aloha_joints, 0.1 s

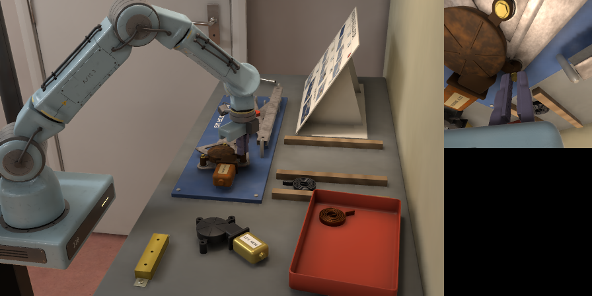R joints -25 41 9 92 -23 54 55, 540 284 53, 1 0 -100, 52 86 0, 8. Torso joints 572. Base. Camera 768 -1007 727, -19 87 -46, 98 20 -4
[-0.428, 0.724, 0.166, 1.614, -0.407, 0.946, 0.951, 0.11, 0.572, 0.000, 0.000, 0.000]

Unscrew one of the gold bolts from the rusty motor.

[-0.350, 0.732, 0.289, 1.623, -0.519, 0.955, 0.532, 0.01, 0.572, 0.000, 0.000, 0.000]
